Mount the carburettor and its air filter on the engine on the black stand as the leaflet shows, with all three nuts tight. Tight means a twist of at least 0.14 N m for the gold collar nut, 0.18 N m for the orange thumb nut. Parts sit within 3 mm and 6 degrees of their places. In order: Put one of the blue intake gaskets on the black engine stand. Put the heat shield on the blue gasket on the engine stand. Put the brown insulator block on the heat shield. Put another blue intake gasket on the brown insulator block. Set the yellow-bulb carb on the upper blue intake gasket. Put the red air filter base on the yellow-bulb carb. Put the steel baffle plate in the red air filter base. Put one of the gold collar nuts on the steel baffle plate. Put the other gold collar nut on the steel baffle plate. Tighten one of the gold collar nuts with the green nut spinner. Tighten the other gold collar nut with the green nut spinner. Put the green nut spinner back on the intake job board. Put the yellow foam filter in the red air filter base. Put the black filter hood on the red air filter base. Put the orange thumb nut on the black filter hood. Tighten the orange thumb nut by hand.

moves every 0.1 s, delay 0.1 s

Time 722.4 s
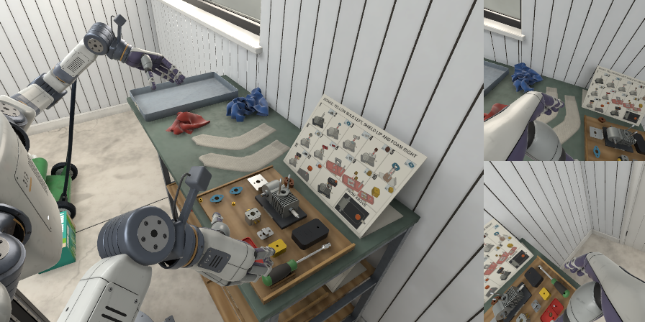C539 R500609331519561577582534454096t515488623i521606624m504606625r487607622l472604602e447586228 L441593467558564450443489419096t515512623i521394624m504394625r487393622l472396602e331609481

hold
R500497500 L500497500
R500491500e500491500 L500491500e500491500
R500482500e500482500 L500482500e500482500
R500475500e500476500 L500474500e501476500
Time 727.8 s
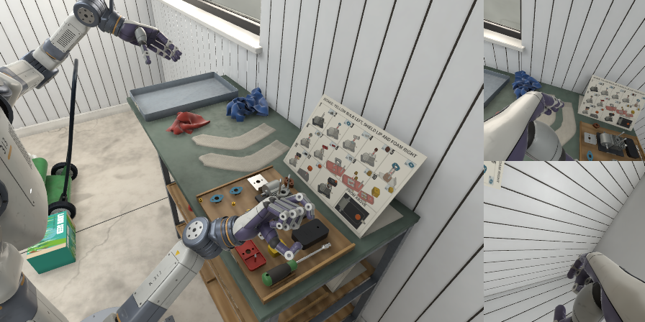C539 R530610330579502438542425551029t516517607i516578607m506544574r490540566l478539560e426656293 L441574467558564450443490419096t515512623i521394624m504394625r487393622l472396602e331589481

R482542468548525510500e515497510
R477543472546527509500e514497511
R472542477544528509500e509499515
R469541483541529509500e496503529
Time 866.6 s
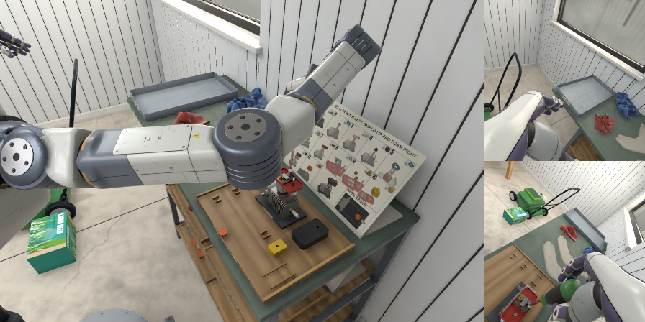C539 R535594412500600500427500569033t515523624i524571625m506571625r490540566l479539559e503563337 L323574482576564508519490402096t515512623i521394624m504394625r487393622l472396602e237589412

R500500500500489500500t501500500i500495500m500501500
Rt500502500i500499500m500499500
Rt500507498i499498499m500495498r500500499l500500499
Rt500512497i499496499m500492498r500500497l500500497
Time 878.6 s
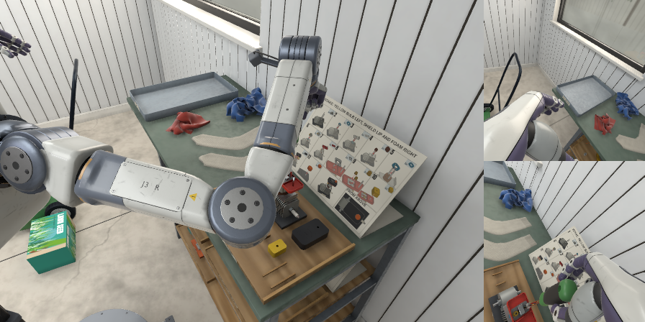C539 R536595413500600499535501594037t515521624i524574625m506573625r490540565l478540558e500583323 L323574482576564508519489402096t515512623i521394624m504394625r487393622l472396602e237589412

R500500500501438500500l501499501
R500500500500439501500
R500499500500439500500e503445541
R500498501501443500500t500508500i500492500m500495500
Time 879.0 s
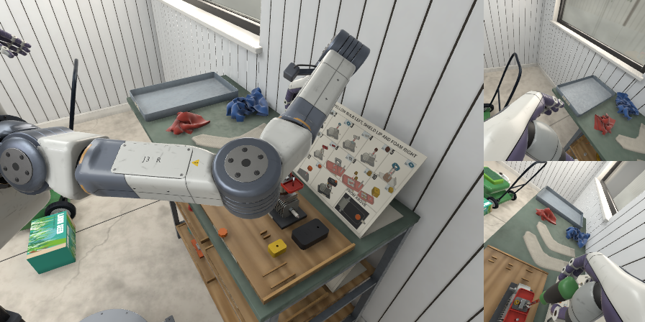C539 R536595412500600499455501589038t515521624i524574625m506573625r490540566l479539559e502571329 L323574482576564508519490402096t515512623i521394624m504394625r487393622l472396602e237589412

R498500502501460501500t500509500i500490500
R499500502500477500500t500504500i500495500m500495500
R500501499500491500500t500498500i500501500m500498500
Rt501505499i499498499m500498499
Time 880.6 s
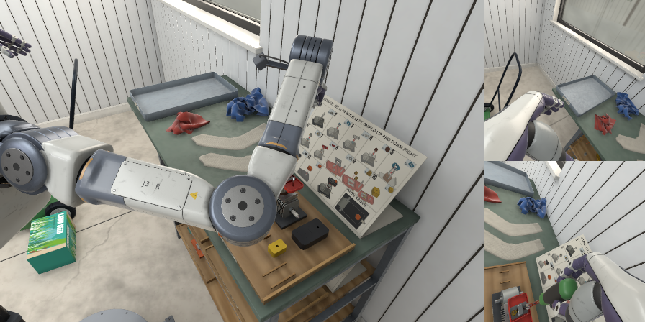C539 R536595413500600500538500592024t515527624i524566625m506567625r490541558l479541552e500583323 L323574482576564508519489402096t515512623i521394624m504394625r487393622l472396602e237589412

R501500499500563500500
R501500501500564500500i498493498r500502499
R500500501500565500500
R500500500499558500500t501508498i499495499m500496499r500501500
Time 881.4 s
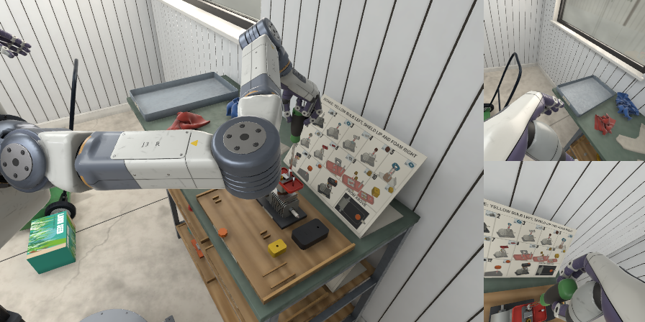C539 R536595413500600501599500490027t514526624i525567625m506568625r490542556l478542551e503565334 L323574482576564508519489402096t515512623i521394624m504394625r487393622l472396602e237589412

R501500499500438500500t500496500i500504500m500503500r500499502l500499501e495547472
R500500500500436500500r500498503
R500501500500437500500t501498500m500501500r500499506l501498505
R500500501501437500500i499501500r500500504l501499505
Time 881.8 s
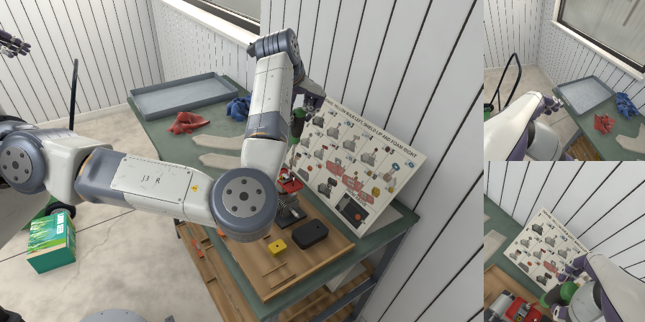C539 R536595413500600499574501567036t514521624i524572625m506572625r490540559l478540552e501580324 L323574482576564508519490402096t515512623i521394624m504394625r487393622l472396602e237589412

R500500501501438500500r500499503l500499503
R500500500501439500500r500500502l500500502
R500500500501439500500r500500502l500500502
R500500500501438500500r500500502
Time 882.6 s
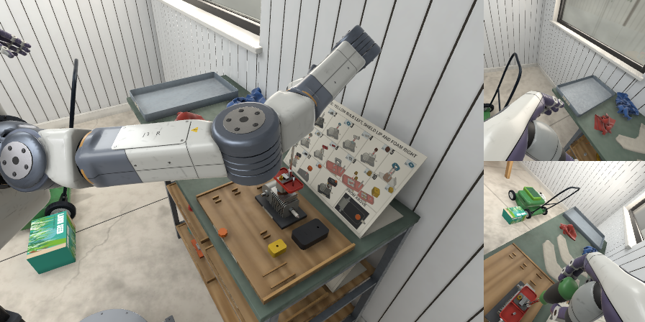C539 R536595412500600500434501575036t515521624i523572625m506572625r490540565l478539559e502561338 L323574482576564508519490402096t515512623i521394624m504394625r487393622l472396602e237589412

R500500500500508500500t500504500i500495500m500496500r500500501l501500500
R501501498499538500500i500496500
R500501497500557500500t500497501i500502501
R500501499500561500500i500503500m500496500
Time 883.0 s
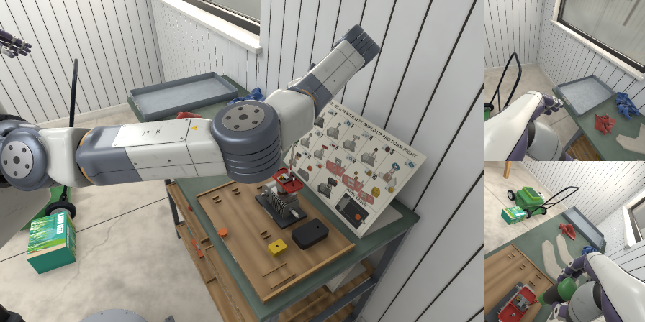C539 R536595413500600499442500582029t515524624i524569625m506568625r490540566l479539559e502561338 L323574482576564508519489402096t515512623i521394624m504394625r487393622l472396602e237589412

R500500502501563499500t501504500i500498500m500499500
R501499503501563499500t501510498i500493499m500498499r500501498l500500499e494541480
R500499502501561499500t501516496i499491498m500496498r500500497l500500497
R500499500500561500500t502514496i499491498m500495498r500500497
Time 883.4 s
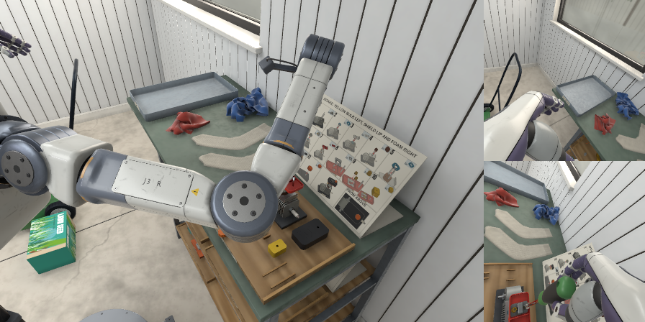C539 R536595413500600500512500599027t515526624i524569626m506566625r490540566l479539559e501582325 L323574482576564508519490402096t515512623i521394624m504394625r487393622l472396602e237589412

R500499499501562500500m500495499r500500497l501500497
R500499500500564500500i499490498r500500497
R500499501500564500500r500500497l501501498
R499499501499565500500r500500497l500500498
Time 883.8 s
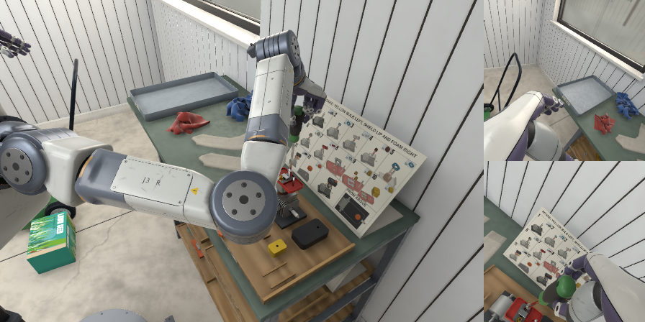C539 R536595413499600501587500548023t514528624i525568626m506563624r490540561l479539555e501581324 L323574482576564508519490402096t515512623i521394624m504394625r487393622l472396602e237589413

R500499500499554499500t501506499i499495499m500499500r500500499l500500499
R500499499499536499500t500501500i500501500m500501500r500500502l500499501
R500499499499505500500t500498500i500502500m500503500r500500502
R500499499499471501500t500496500i500504500m500504500
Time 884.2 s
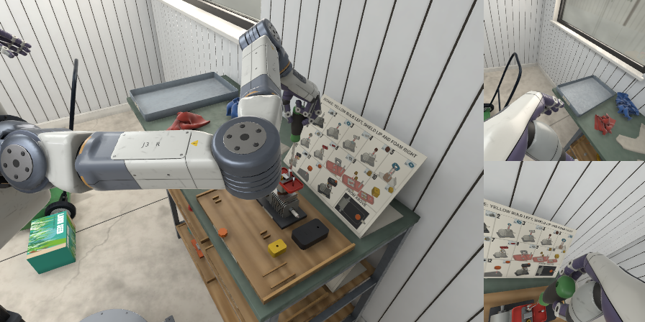C539 R536595413501600501599499488025t514527624i525570626m506564625r491540561l479539555e503565334 L323574482576564508519489402096t515512623i521394624m504394625r487393622l472396602e237589413

R500500499500446501500t501494500i499505500m500508500r500500501l500500501
R500500499500437500500i499503499r500500502l500500502e495549474
R500501500500436499500r499501503
R500501501500437499500m500502501r499501503l500500502
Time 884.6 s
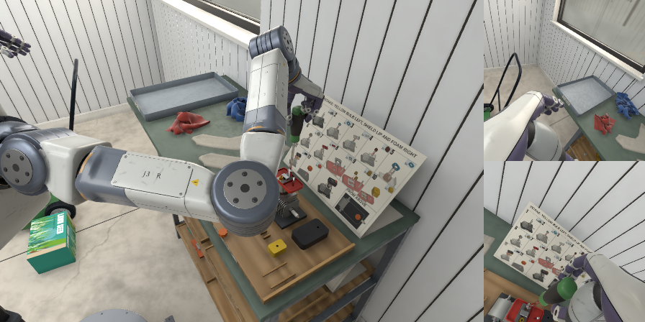C539 R536595413500600500584500553037t515521624i524574625m506572624r491540563l479539556e502578326 L323574482576564508519490402096t515512623i521394624m504394625r487393622l472396602e237590413

R499500502501437500500r500500502l500500502
R500500501501439500500i500499500
R500500500501439500500r500500501l500500502
R500500499500438500500
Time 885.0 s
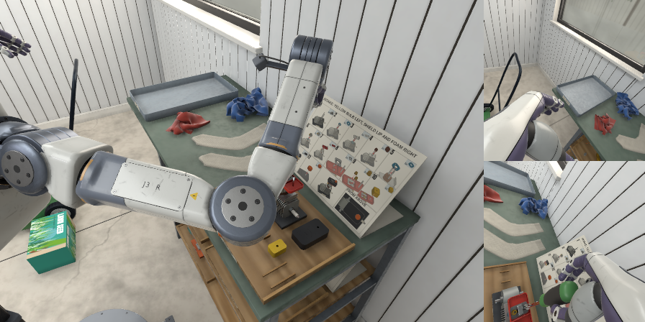C539 R536595413500600500517500598038t515520624i524573625m506573625r490540565l479539559e501583324 L323574482576564508519489402096t515512623i521394624m504394625r487393622l472396602e237590413

R500499500500438501500
R500499500500438500500
R500499501501443500500t500506501i500494501m500495500e499446551
R499499501501458500500t500510501i500490501
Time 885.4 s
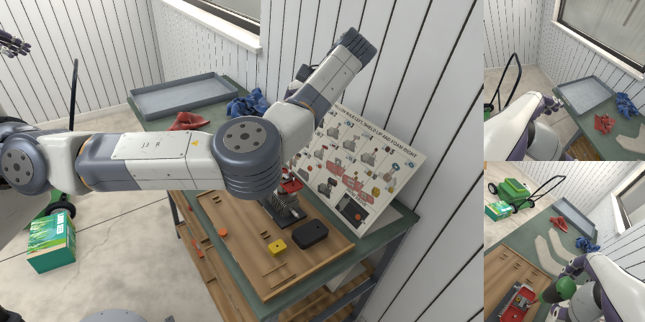C539 R536595413500600500439501579037t515520624i524573625m506573625r490540566l478539560e502564333 L323574482576564508519490402096t515512623i521394624m504394625r487393622l472396602e237590413

R499501501500477501500t500505500i500495500m500495500
R500500500500490500500t500499499i500499499m500495500
R500501499t501505499i499495499m500499500
Rt501511498i499492499m500498499r500500499l501500499
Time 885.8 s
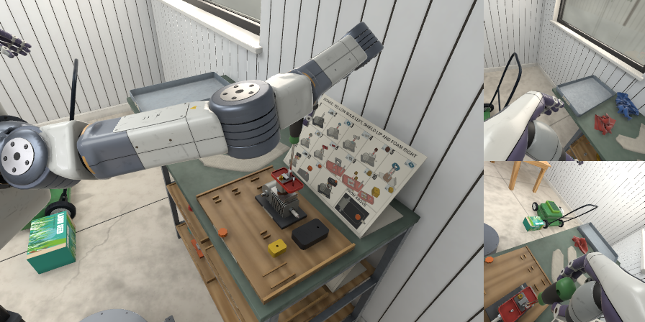C539 R536595413500600501418500557029t514523625i524569626m506566626r490540566l478539560e502556346 L323574482576564508519489402096t515512623i521394624m504394625r487393622l472396602e237590413

Rt501517496i499490498m500497498r500500497l501500497
Rt502518496i498488497m500495498
Rr500500497l501500497
Rt503515496r500500497l501501497
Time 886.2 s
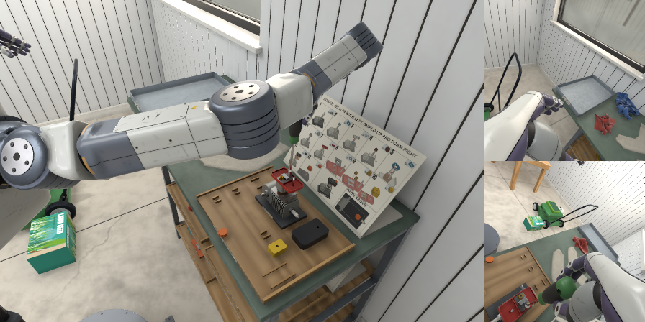C539 R536595413500600501418500557024t514527624i525569626m506563624r490540564l479539557e502556346 L323574482576564508519490402096t515512623i521394624m504394625r487393622l472396602e237590413

R501500499500515500500r500500497
R501501498499537500500
R500501498500554500500r500500497l500500498
R500501499501560500500
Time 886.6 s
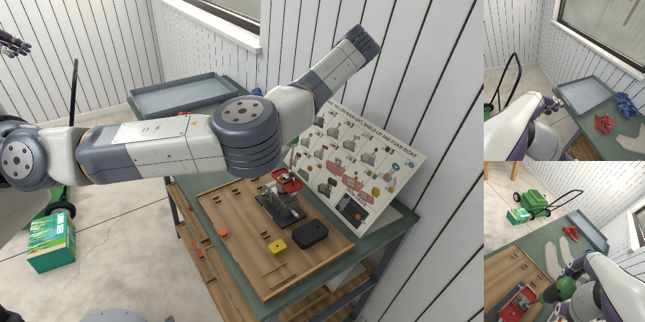C539 R536595413500600499438501579024t513527624i524569626m506563624r490540560l479540554e502559339 L323574482576564508519489402096t515512623i521394624m504394625r487393622l472396602e237590413

R500501501501562500500e495562466
R501500502501562500500t504515496r500501498l500501498
R501500501500563500500
R500500501500563500500
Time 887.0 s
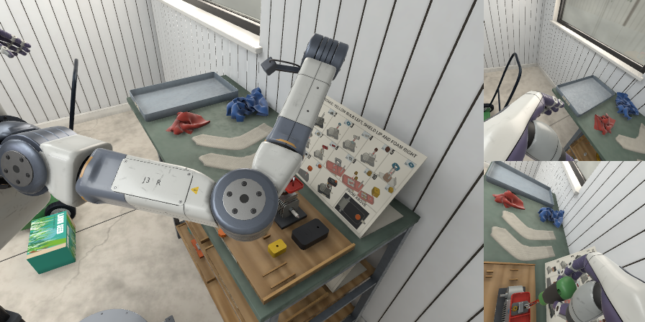C539 R536595413500600500516500599024t513527624i524569626m506563624r490541557l479540552e501581325 L323574482576564508519490402096t515512623i521394624m504394625r487393622l472396602e237589412

R500500500500564500500i498487496r499501499l500501499
R500500500500564499500
R501500500499564499500
R500500500499564500500t504515496r500502499
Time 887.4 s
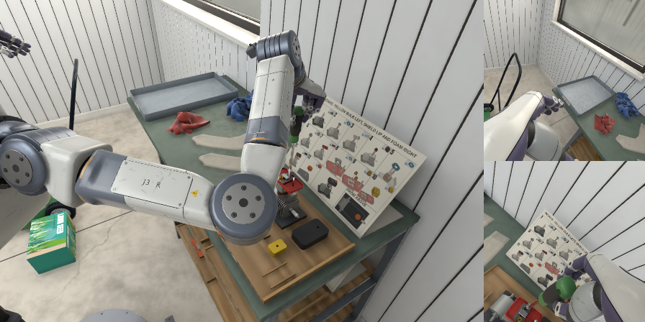C539 R536595413500600501585500553024t513527624i524569626m506563624r490541556l478542551e501582324 L323574482576564508519490402096t515512623i521394624m504394625r487393622l472396602e237589412

R500500500499558500500t503509498i499492498m500499499r500501500
R500500500499541500500t500502500i500499500m500499500r500499500
R500500499499513500500t500498500i500502500m500502500
R501500499499478500500t500496500i500504500m500504500
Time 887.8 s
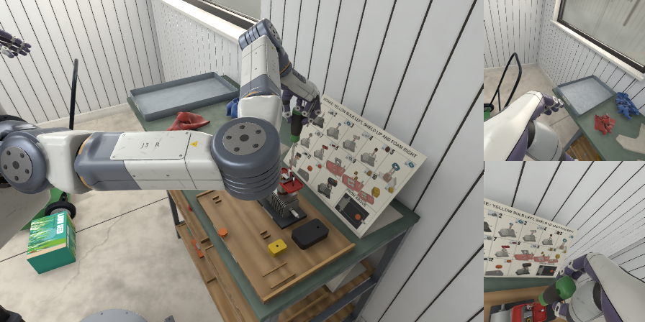C539 R536595413500600501600500492025t514527624i525569626m506563624r490542556l478542551e502565333 L323574482576564508519489402096t515512623i521394624m504394625r487393622l472396602e237589412

R501500499500450500500t501493499i499506499m500508500r500500502l500499501
R501501499500437500500t501495500i499504499m500508501r500499504l500499503e495554473
R500501500500435500500i500501499r500501505l500499503
R500501500500435499500i500499500r500499506l501499505
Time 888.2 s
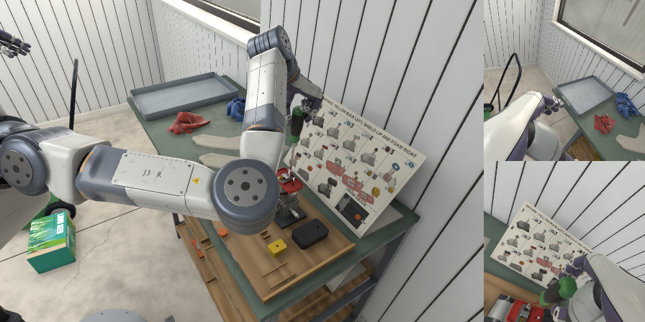C539 R536595413499600500592500540037t514520624i524575625m506571624r490541558l478541552e502578326 L323574482576564508519490402096t515512623i521394624m504394625r487393622l472396602e237589412

R499499501501436500500m500501501
R500500501500435500500t501501500i500499500r500499503l500500503
R500500500500436500500r500500502l500500502
R500500500501437500500r500500502
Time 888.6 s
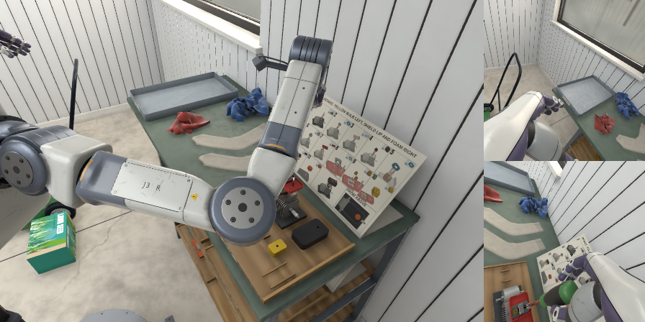C539 R536595413500600499517501598039t515520624i524574625m506573625r490540564l478540557e501584324 L323574482576564508519489402096t515512623i521394624m504394625r487393622l472396602e237590413

R499499500501438501500l500500501
R500499500500440501500l500500501e502437537
R500498500500445500500t500505500i500495500m500495500l501499501
R499500502501457500500i500490500
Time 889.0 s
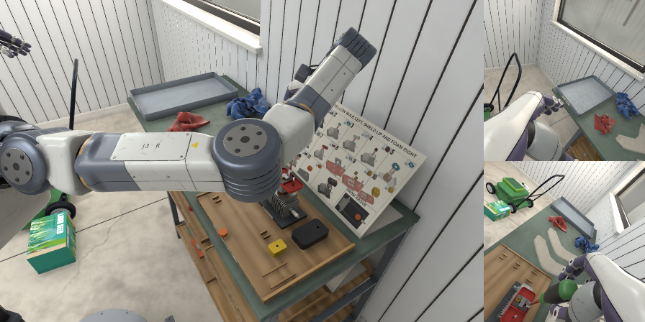C539 R536595412500600499441500580038t515521624i524573625m506573625r490540566l478540559e502565333 L323574482576564508519490402096t515512623i521394624m504394625r487393622l472396602e237589413

Rt500505500i500493500m500495500
R501501499500512500500t500505500i500495500m500495500
R501501497499541500500t500502500i499500500m500499500
R500501497500556500500t501507498i499497499m500498499r500501498l500500499
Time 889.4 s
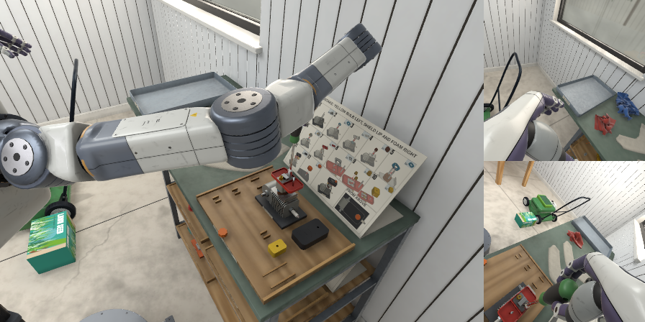C539 R536595413500600500429500571026t515525625i524566625m506566626r490540566l479539559e502557342 L323574483576564508519489402096t515512623i521394624m504394625r487393622l472396602e237589412

R500500500501560500500t502513496i499494498m500496497r500500497l500500497
R501500503501560500500t502513496i499493498m500495497r500500497
R501500503501563500500t502513497i499492498m500494498r500500497l501501497
R500499502500565500500r500500497
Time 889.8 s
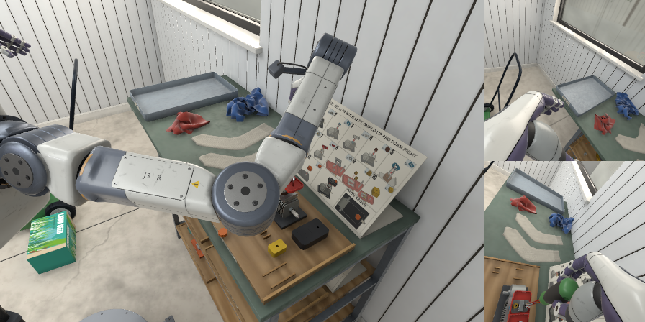C539 R536595413500600500502500600024t515527624i524566625m506566624r490540563l479539556e502579326 L323574482576564508519490402096t515512623i521394624m504394625r487393622l472396602e237589412

R500499499500565500500r500500497l501501498
R500499499500564500500i499492498r500500497l500500498
R500500500500565499500
R500499501499565499500r500501497l500500498
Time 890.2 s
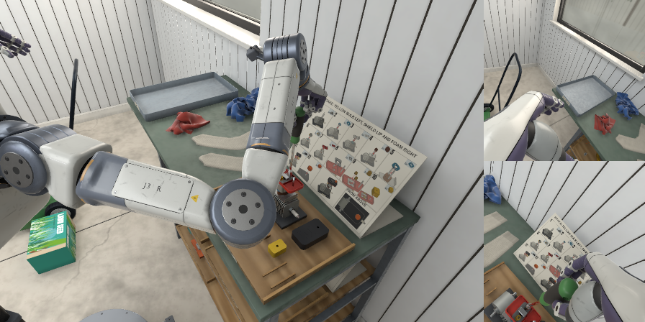C539 R536595412499600501578500563024t515527624i524566625m507566625r490540559l479540554e500585324 L323574482576564508519490402096t515512623i521394624m504394625r487393622l472396602e237589412

R500499500499564500500t502512497i499493498
R500499499499552500500t501505499i499497499m500498499r500500499e503448526
R500499499499533499500t501500500i500501500m500501500r500499502l500500501
R500500500499498500500t501497500i500503500m500502500
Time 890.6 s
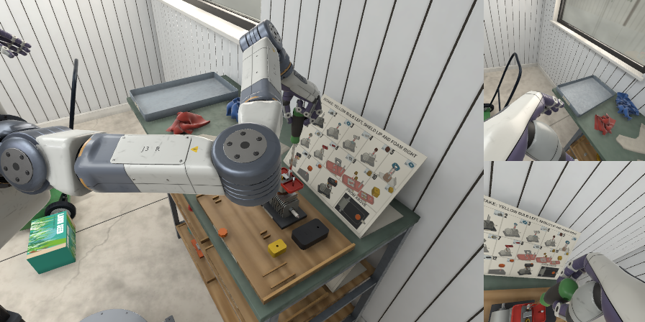C539 R536595413500600501600500492025t513526624i524566625m507567625r491540558l479540552e502566332 L323574482576564508519489402096t515512623i521394624m504394625r487393622l472396602e237589412

R501500500499465500500t501496500i500505500m500504500
R500501499500443501500t501495500i500506500m500505500r500500502l500500502
R500500499500436500500
R500500500500435500500r500500502e493541483
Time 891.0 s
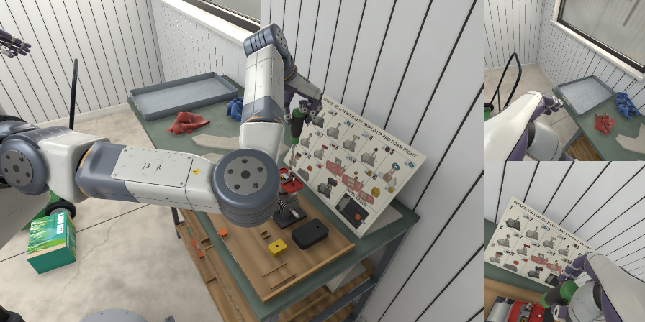C539 R536595413499600500592501538035t515522624i524572625m507572625r491540560l478540554e502575328 L323574482576564508519490402096t515512623i521394624m504394625r487393622l472396602e237590413

R500500501500435499500r500500502l500500502
R500501501500436500500r500500502
R500501501501436500500r500500502l500500502
R500500500501437500500r500500502l500500502
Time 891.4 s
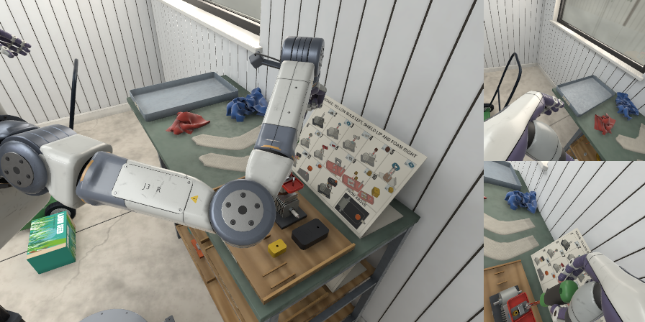C539 R536595413500600499530501595038t515520624i524573625m507573625r491540563l478540556e500585324 L323574482576564508519489402096t515512623i521394624m504394625r487393622l472396602e237589412

R500500500501439500500r500500502
R500499499500441501500l500500502
R500499499500442500500r499501502l501499502e501434540
R500498500500449500500t500509500i500491500m500495500
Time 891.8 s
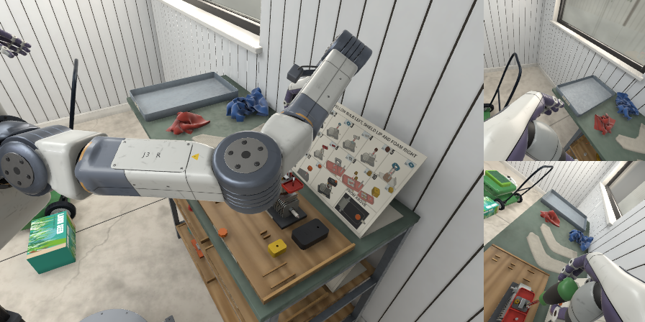C539 R536595412500600499450500587038t515520624i524573625m507573625r491540565l478540559e502569330 L323574482576564508519490402096t515512623i521394624m504394625r487393622l472396602e237589412

R498500502501464500500t500510500i500490500
R499500502501480501500t500504500i499495500m500495500
Rm499498500
Rt501507498i499498499m499496498r500500499l500500499
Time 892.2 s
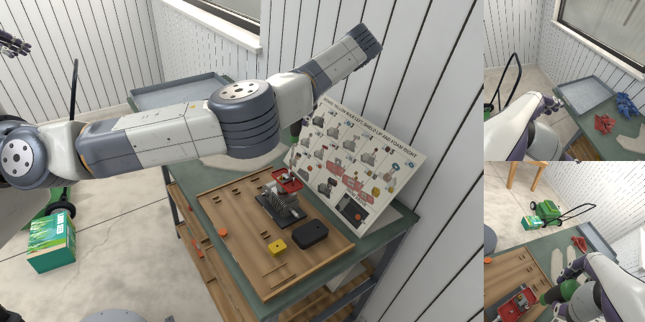C539 R536595413500600501418499557028t515525625i524566626m507570626r490540566l479539560e502555345 L323574482576564508519489402096t515512623i521394624m504394625r487393622l472396602e237589413

Rt501513497i499495499m500495498r500500497l500500497
Rt501514496i499494498m500494497l501500497
R500500501499501499500t501515496i499493498m500493497r500500497
R501500500499516499500t501521493i499490497m500489496r500500497l501501497
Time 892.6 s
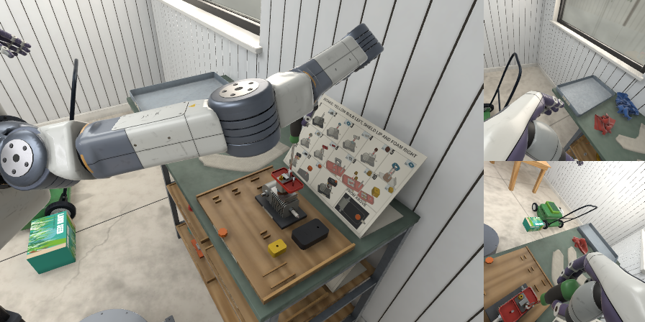C539 R536595413500600501418499557026t515527624i523566625m506569625r490540563l479539557e501554346 L323574482576564508519490402096t515512623i521394624m504394625r487393622l472396602e237589413

R501500499499535500500t501522493i499489497
R501500498501549500500m499488496r500500497l500500498
R500500500501553500500t503522493r500501497l500500498
R500500502501553500500l500500498e497565472
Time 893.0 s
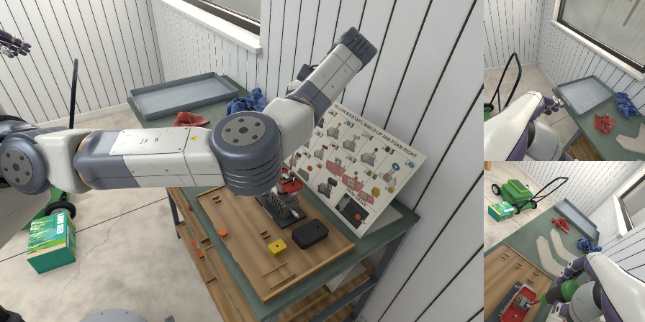C539 R536595412500600500453501588025t513527624i524564625m506569625r490540560l479540554e502563334 L323574482576564508519490402096t515512623i521394624m504394625r487393622l472396602e237589413

R501500503501553500500
R501500502500542500500t506523493r500501498l500501498
R501499500500528500500
R501500499500514500500e499502496
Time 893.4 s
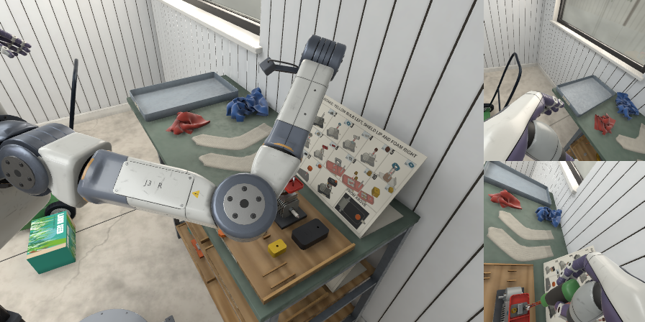C539 R536595413500600500513500599024t510528624i524564625m506570625r490541557l478540552e501584326 L323574482576564508519489402096t515512623i521394624m504394625r487393622l472396602e237589412

Rt510522493m500487495r500501499l500501499
hold
R500499501
Rt511523493
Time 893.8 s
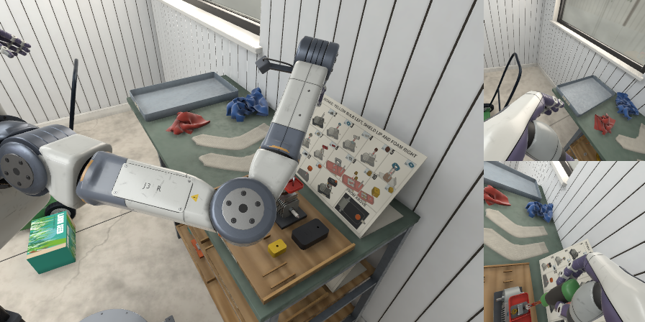C539 R536595413500600501520499598024t510528623i524564625m506570625r490542556l478542551e501585325 L323574482576564508519490402096t515512623i521394624m504394625r487393622l472396602e237589412

hold
hold
Rt512523493
R501499500
